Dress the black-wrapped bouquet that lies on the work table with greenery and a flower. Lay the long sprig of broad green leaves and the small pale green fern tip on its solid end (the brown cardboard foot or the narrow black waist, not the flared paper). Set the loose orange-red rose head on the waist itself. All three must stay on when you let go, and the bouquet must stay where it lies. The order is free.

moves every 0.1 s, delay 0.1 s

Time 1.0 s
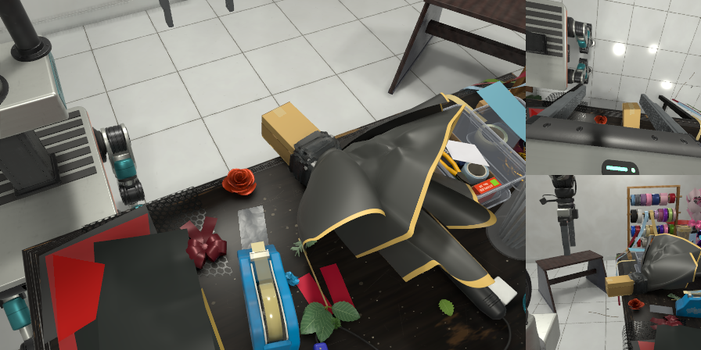C554 R466636456500600500590500544128e387539425

hold
R502505494499499499500
R504512485497498498500
R507523472495496497500
R510533460493494496500
R513541452492492494500
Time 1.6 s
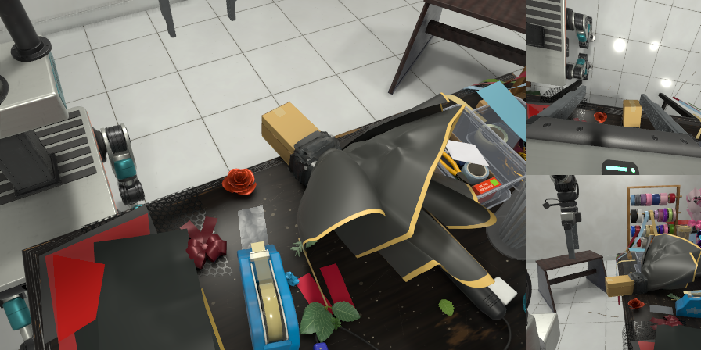C554 R467641450502600497588499547128e388539424

R514545447491492494500
R514545446491491493500
R515545446491491493490
R515545445491491493500
R515545446490492493491
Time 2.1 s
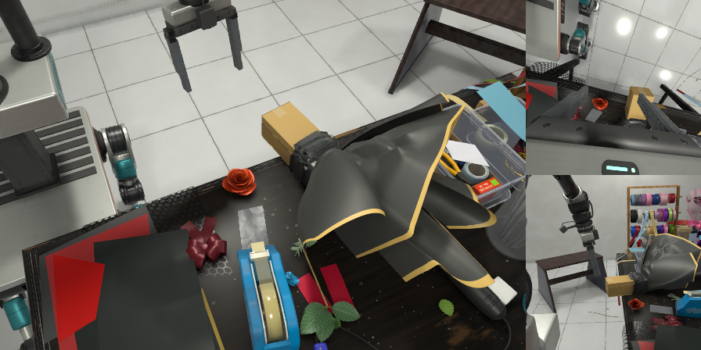C554 R474659428513598485582498558118e392541422

R515544446490492493500
R514544447490492493491
R514544447491492494500
R514542449491492494496
R512536455492493494500
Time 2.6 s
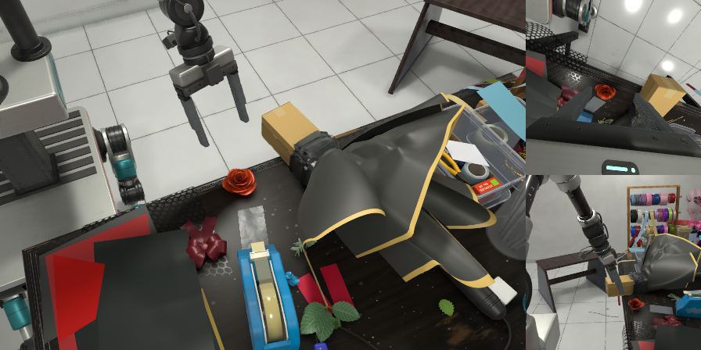C554 R481678406525594475574499567096e401548422

R509529465493494495500
R506518477
R504509489
R502503496499499499500
hold
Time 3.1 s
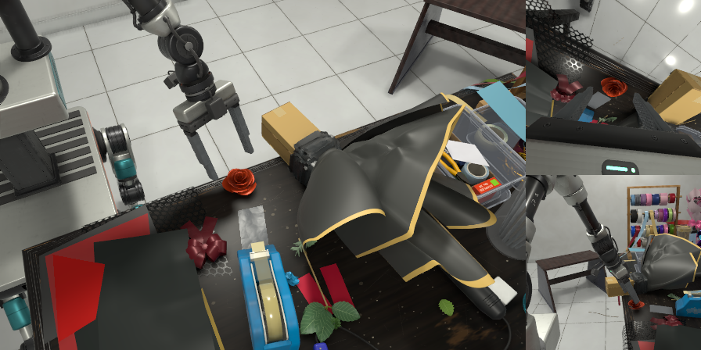C554 R484688394531590470569500572096e408555424

R500500500
hold
R500502499500500500497
R503511497500500500496
R507522494500500500497
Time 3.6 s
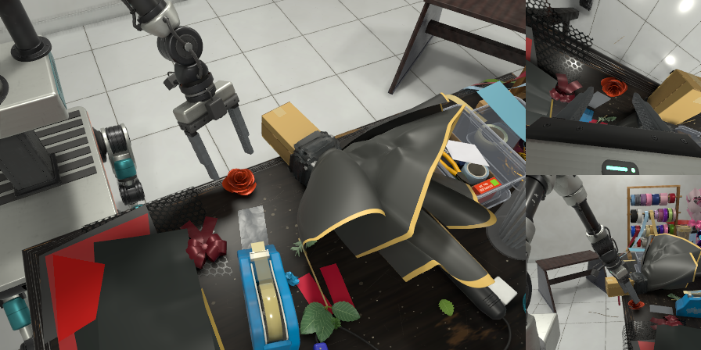C554 R484689394532590470569500573092e408555425

R509529492
R510530491500500500497
R508527491
R507522493500500500497
R505513495
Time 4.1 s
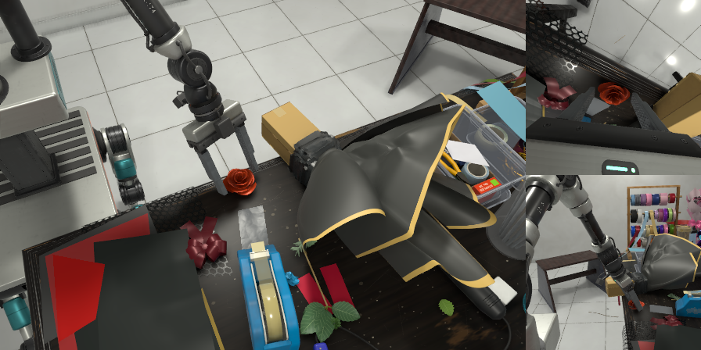C554 R488700390532590470569500572084e416563425

R502506498
hold
R500500500500500500497
R500500500500500500496
R500500500500500500497
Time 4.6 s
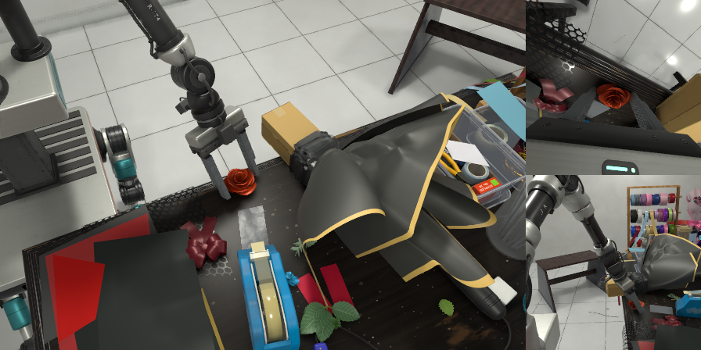C554 R489702390532590470569500572080e418566425

hold
R500500500500500500497
hold
R500500500500500500497
hold
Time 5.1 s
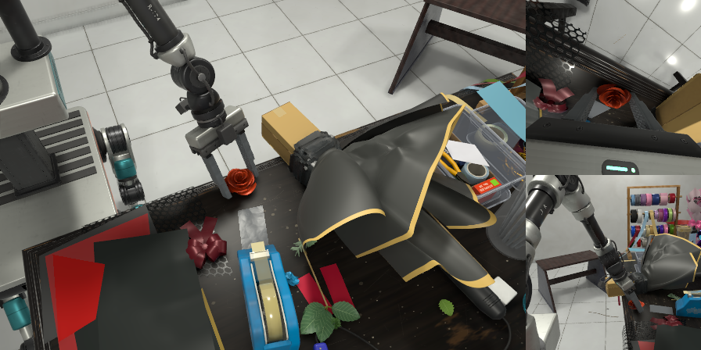C554 R489702389532590470569500572072e418566425

R500500500500500500497
hold
R500500500500500500497
hold
R500500500500500500497
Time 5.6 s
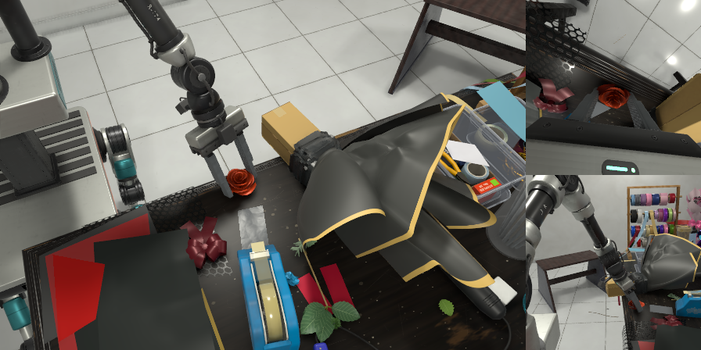C554 R489702390532590470569500572066e418566425

hold
R500500500500500500497
hold
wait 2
R502488501
R503475501500500500497
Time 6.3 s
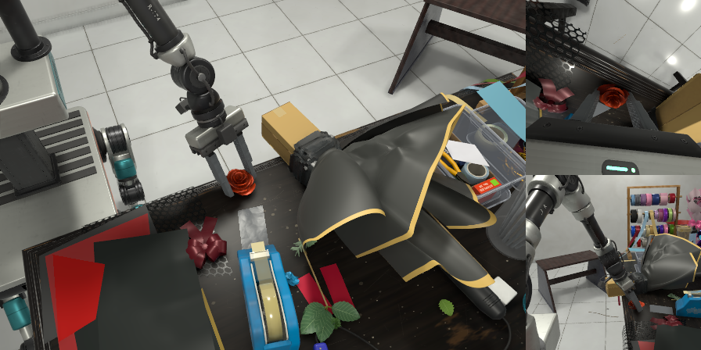C554 R489702390532590470569500572061e418566425

R506457502500500500496
R510446503
R522443507
R535448512
R548463517
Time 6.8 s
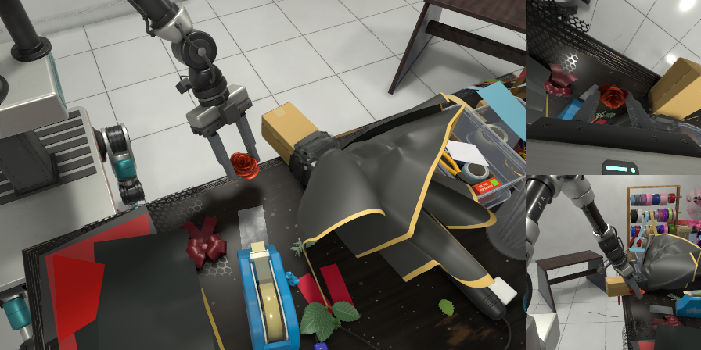C554 R493685391532590470569500572058e411557420

R557476520
R562487523500500500497
R564493522500500499496
R558498519500500499509
R551503514500499499497
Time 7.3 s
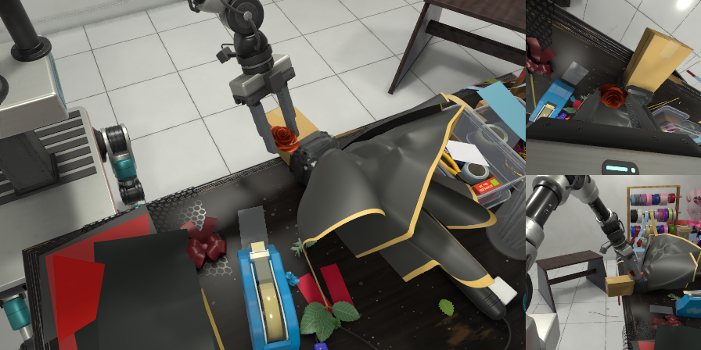C554 R515675400531590469569501572056e418565419

R541507509
R532509504
R520507502
hold
hold
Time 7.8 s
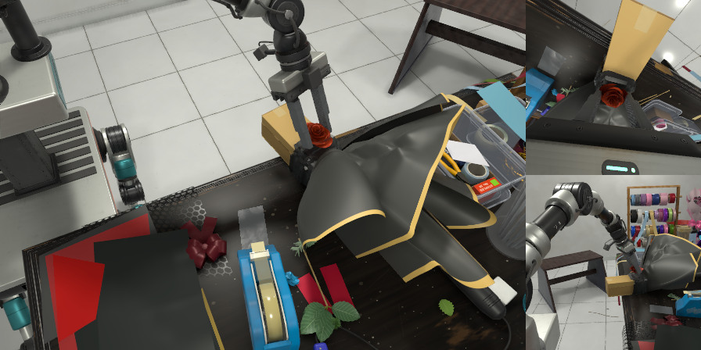C554 R532677404531590470569501573054e428582419

hold
hold
R501505499500500499497
R501510499500500500533
R501510499
R501506499
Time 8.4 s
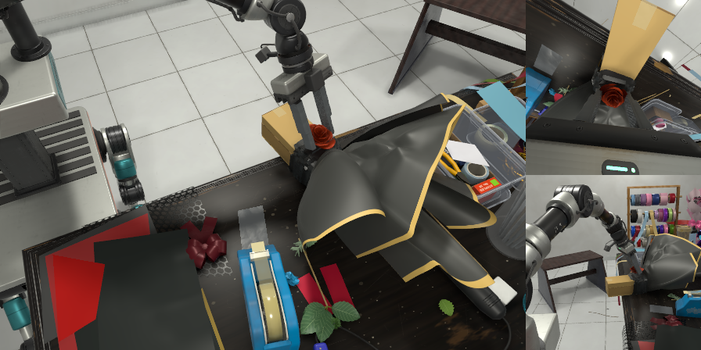C554 R533679404532590470569500573058e428584419

hold
hold
hold
R499498501
R496489504
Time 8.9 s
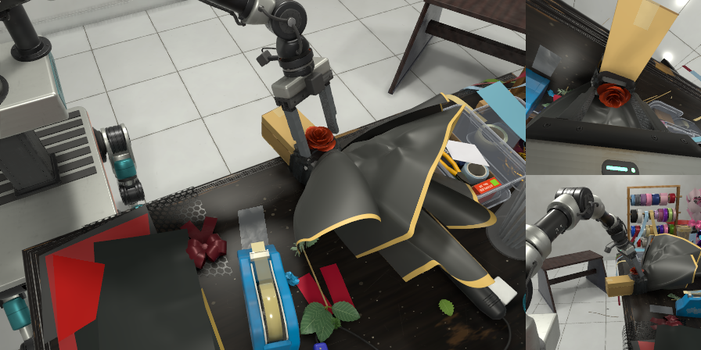C554 R533680404532590470569500573086e429585419

R492478507500500500496
R483466506500496499500
R475462502499491499491
R469471492498484498500
R468485482497480498491
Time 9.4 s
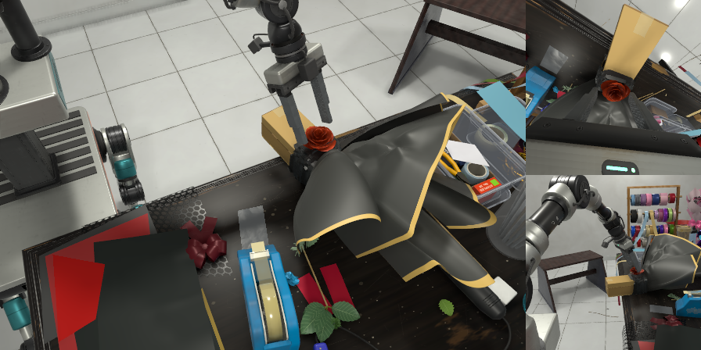C554 R529671405534589471566500575073e423574419

R468497475497477497500
R468501473497476497491
R469504472497476497500
R472506469497476497494
R476508465497476497500
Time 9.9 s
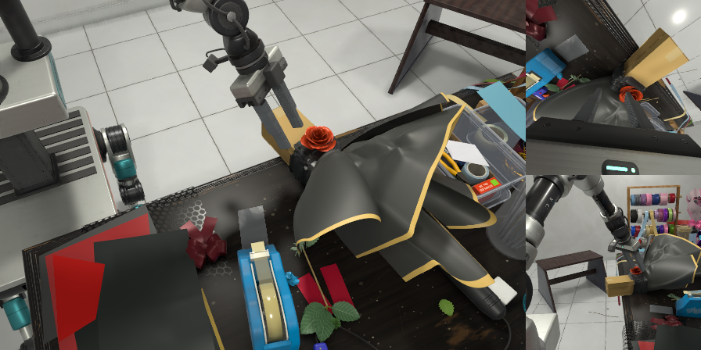C554 R515667396546586480538501592055e410556410

R480511461497476497497
R485515455497476498500
R491518449497476498497
R497521443497476497500
R501523440497476496497
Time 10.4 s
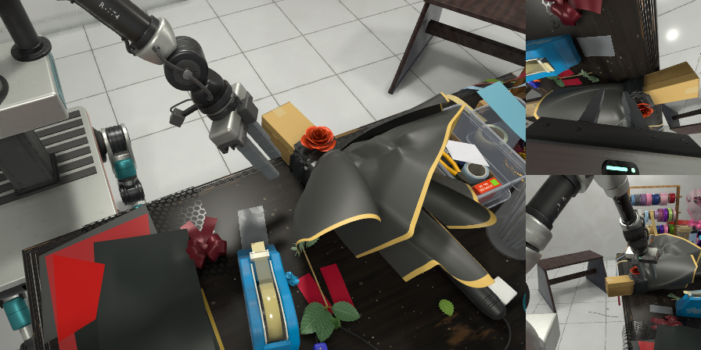C554 R508673378554584494504505600043e403555385

R504524439498476496500
R506524441498478496500
R513525452498483497500
R519526467499489498500
R523525484499494499500
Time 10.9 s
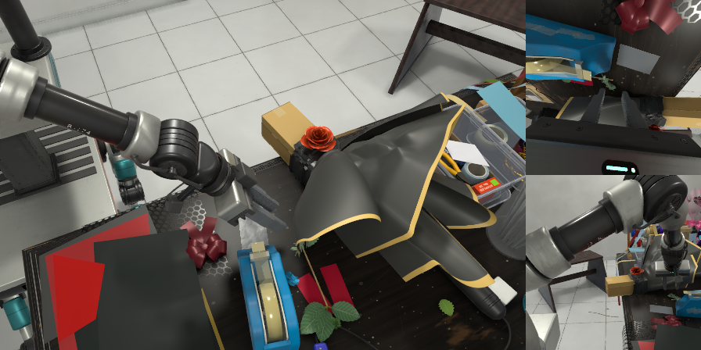C554 R510683354557582509472509595040e395579348

R521522492
R515514498
hold
hold
hold
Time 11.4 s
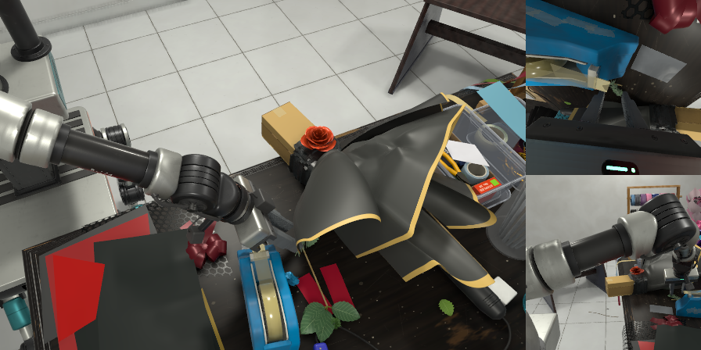C554 R518691350557581512466510594040e399593345

R506507502e504509500
R511514503
R516521504
R517523504
R515521503
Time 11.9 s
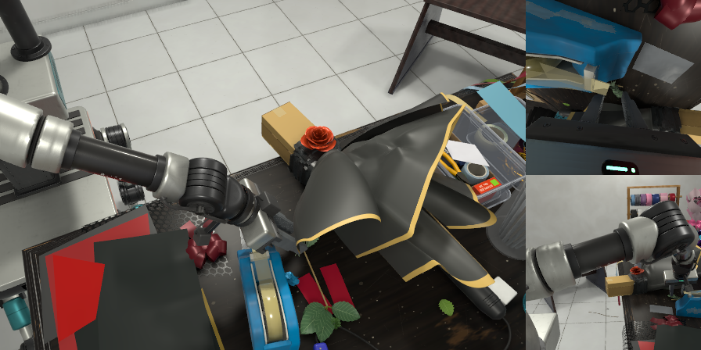C554 R521695351557581512467510594040e402597345

R511517502
R506510501
R503505501
hold
R500500500500500500497
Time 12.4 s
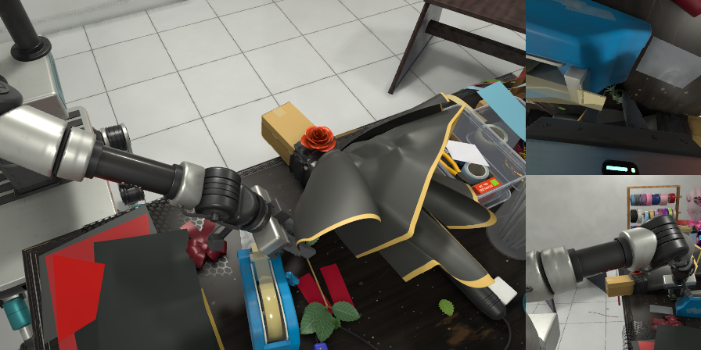C554 R525701352557581512467510594040e406604347

hold
R500500500500500500497
R500500500
R500500500500500500497
hold
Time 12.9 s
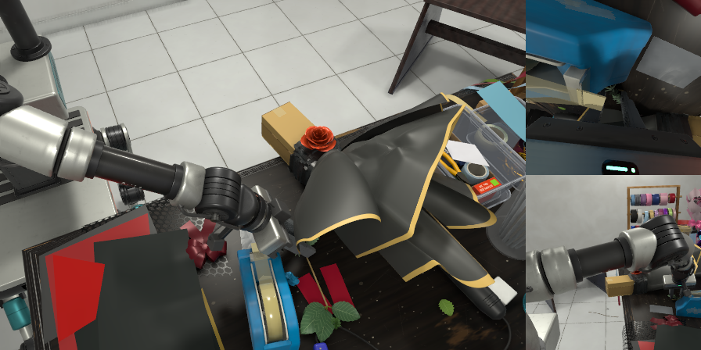C554 R525701352557581512467510594035e406604347

R500500500500500500497
hold
R500500500500500500497
hold
R500500500500500500497
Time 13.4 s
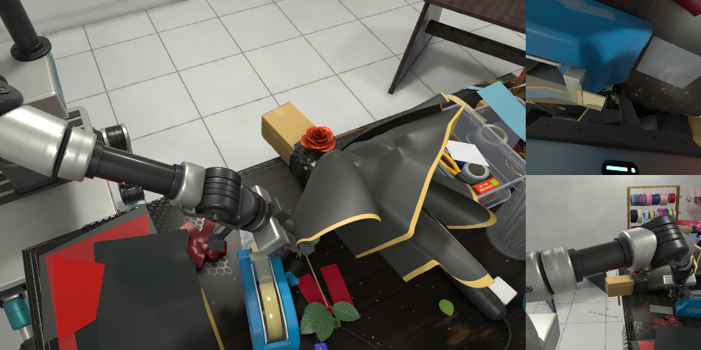C554 R525701352557581512467510594026e406604347

hold
R500500500500500500497
hold
R500500500500500500497
hold
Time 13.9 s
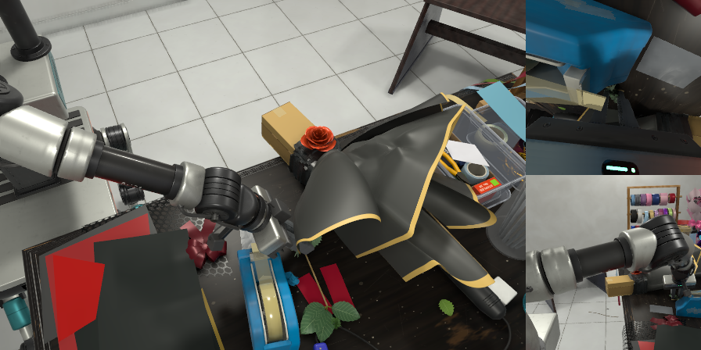C554 R525701352557581512467510594020e406604347

R500500500500500500497
hold
R500500500500500500497
hold
R500500500500500500497
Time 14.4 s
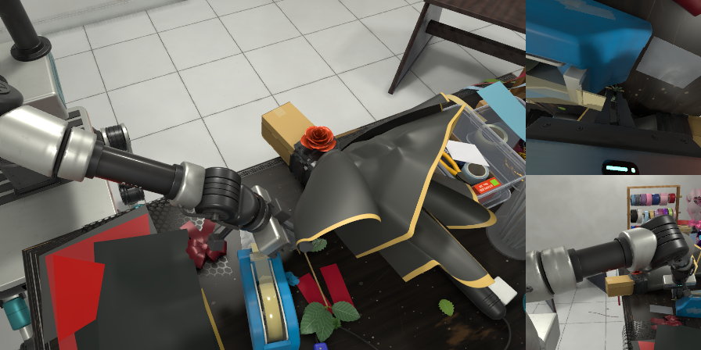C554 R525701352557581512467510594011e406604347

hold
hold
hold
R498499501500504500500
R495498502500508500500
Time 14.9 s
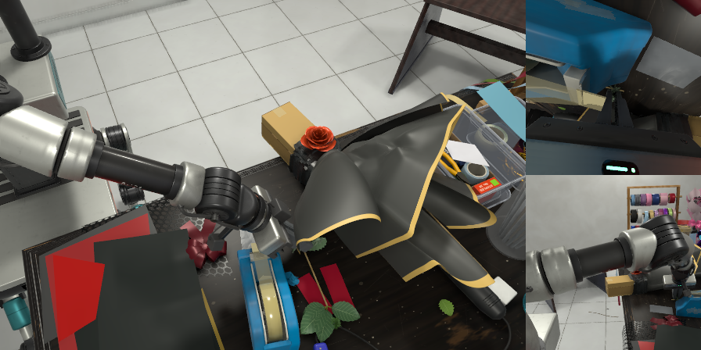C554 R525701352557581512467510594007e406604347

R490497505499513500500
R486496506499517500500
R482495508499520501500
R479495509499522502500
R476494510499523502500
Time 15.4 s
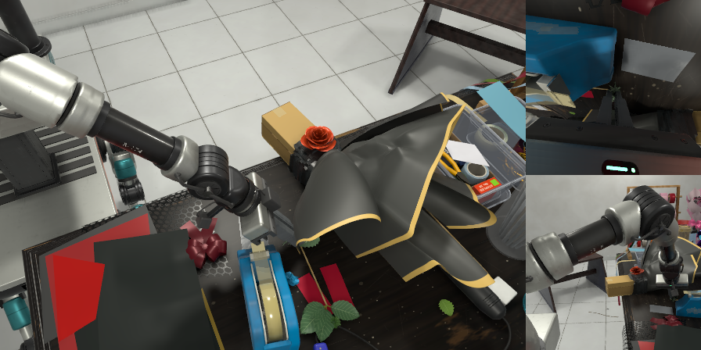C554 R520700355558581498488511599007e410588357

R474493511498523503500
R470492514497523503500
R467491519497523504500
R468486530497520503500
R470481540498516502500
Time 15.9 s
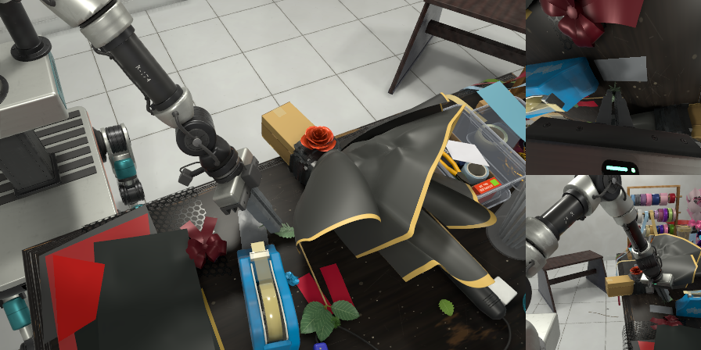C554 R508697361551583478519513597007e420571393

R475478549498512501500
R479477555499508500500
R486476558499504499500
R491476560500501498500
R495477561500499497500
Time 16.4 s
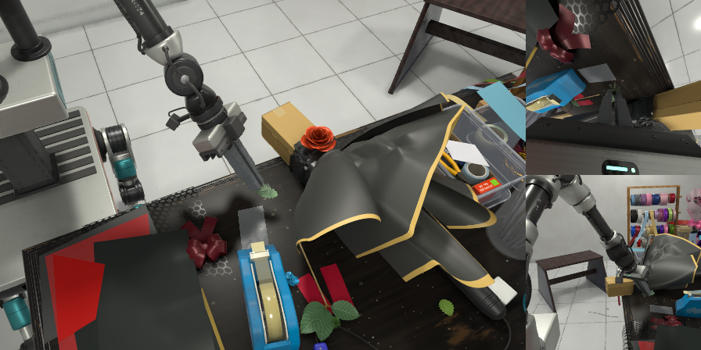C554 R498687382548582470533515593007e415562426

R498478562500497497500
R501481564501496498500
R504484564501495499500
R507488564502495499500
R509491561502494499500
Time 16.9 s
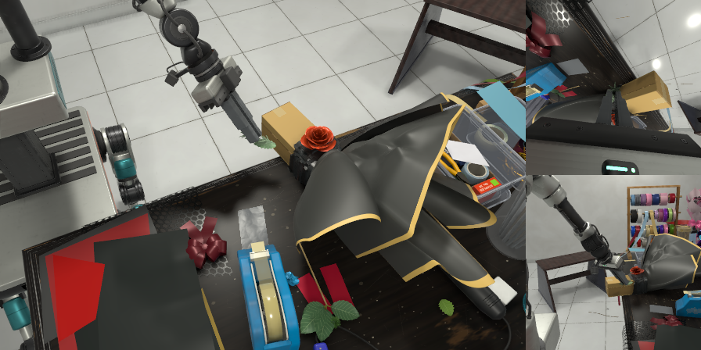C554 R498679409553581474529512595007e404557444

R510497552502495499500
R512502542
R512508532501498500500
R513509525
R508508514
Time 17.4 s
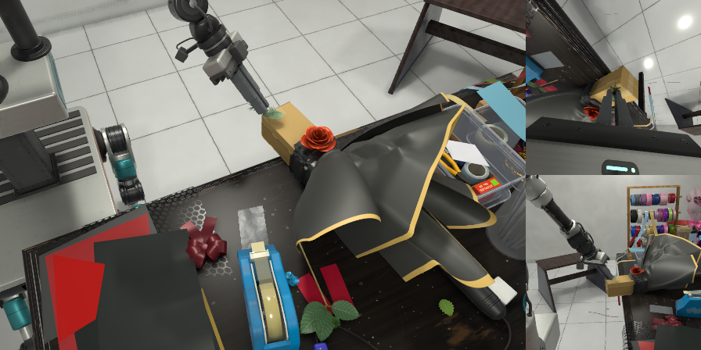C554 R502679429555581478524510597007e400559452

hold
R501501502
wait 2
R500504500
R500508500500500500521
R500508500
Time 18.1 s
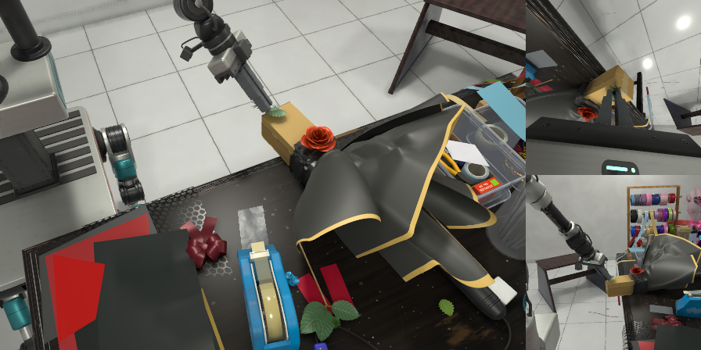C554 R503680431555581479523510597007e402561454

hold
hold
hold
hold
hold
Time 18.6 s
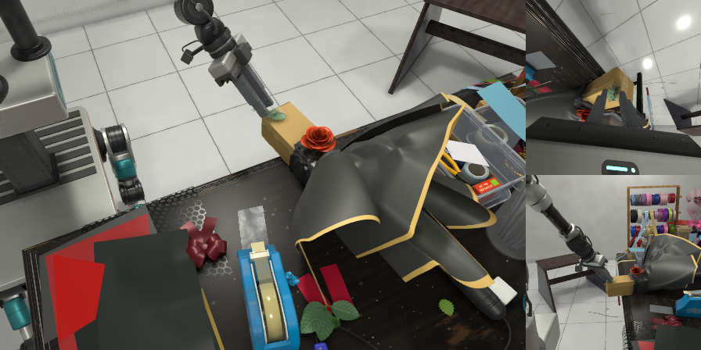C554 R503682431555581479523510597028e403562455

Re501499497
Re502498494
Re502497491
Re503497490
Re503496489
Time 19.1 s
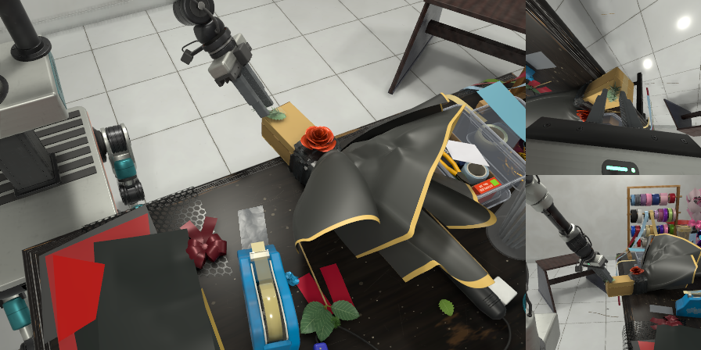C554 R503682431555581478523510597028e403562453

Re504496488
Re504496487
Re504496485
Re505495483
R500500500e506495480
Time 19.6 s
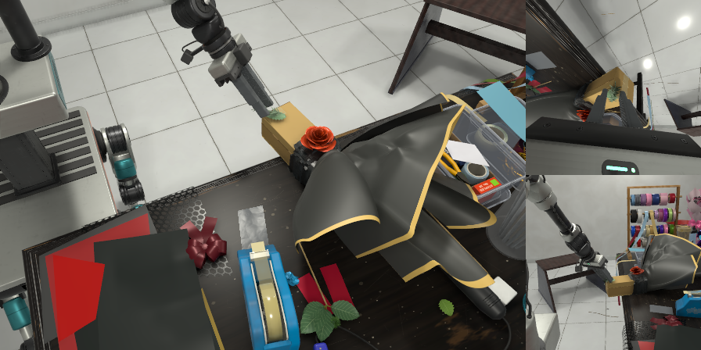C554 R503682431555581478523510597028e404560448

Re507495477
Re507496473
Re508496470
Re508497468
Re509498466
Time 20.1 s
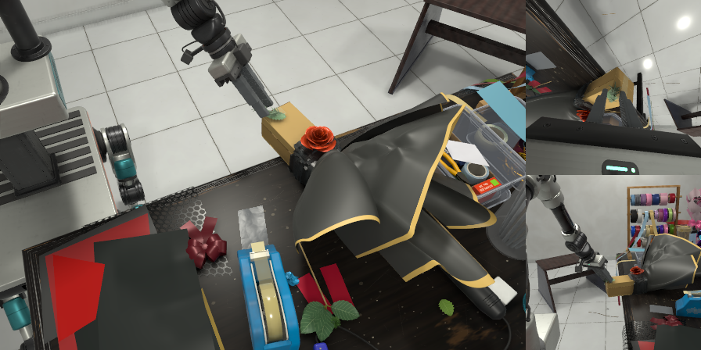C554 R503682431555581478523510597028e407558438

R499497501e507498467
R495487502e498491475
R489477500500501499500e487484486
R481472490499506496500e477478498
R475474475498511493500e475478505
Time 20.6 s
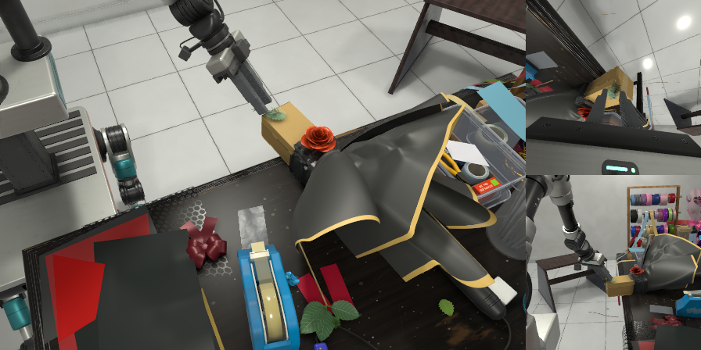C554 R502679432555581478524510597028e408555427

R474484462498516490500e480484508
R476494451498519488500e490492507
R481502444498521487500
R487507440497521486497
R496513436497519487500
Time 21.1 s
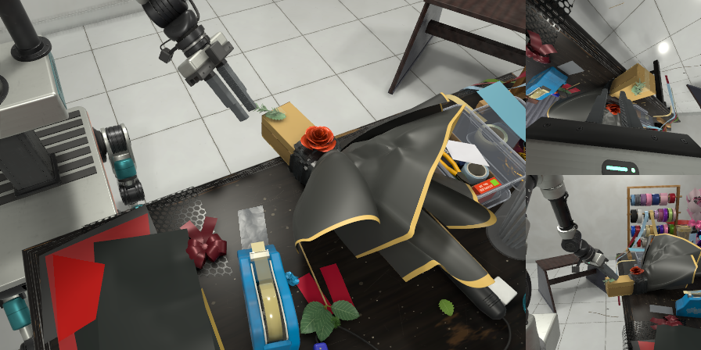C554 R492673416559572464545507589028e401549428

R506518434498517488500
R516521435498514490497
R523524438499512492494e532533485
R526525440498511493500e532537485
R527526441499510493497e531539483
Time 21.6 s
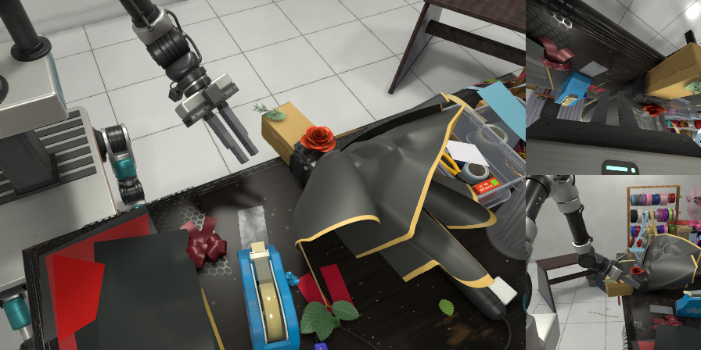C554 R496680389560561448566500575019e412559424

R528525443499509494500
R528525448499508495500
R529524458499506496500
R528522469
R525519478
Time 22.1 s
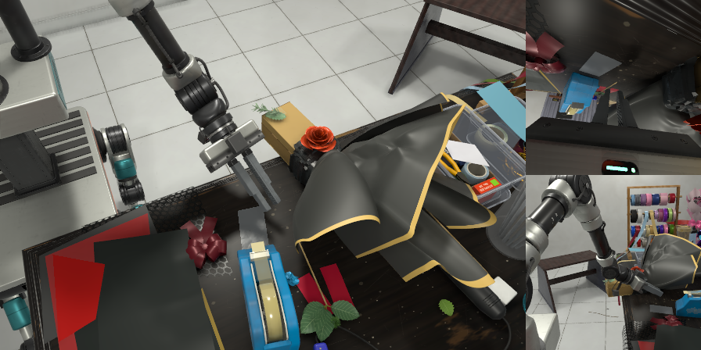C554 R508691366557555439575495566016e424575417

R521515485
R513509492
hold
hold
hold
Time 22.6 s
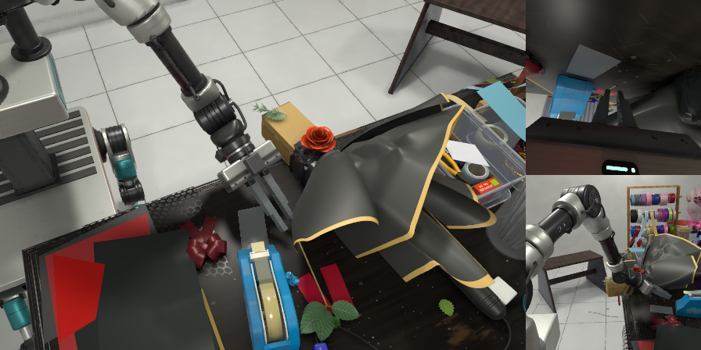C554 R516696360556555438576495565016e429584413

R505504495500499500500e502505500
R510507490500498500500
R514511486500498500500
R514511485500498500500
R511511488500498500500
